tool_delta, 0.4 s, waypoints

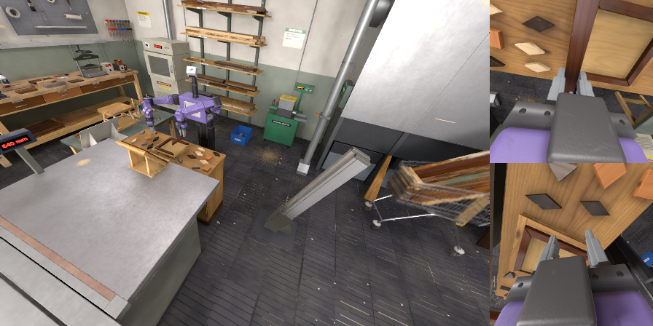R -835 964 1563, 0 100 0, -29 0 96, 49. L -505 915 1458, 1 100 0, -92 1 39, 24. Base. Camera 1115, 6 64 77, 100 -10 0

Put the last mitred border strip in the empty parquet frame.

R583525537500501571500 L477527591500500500490 B500500500
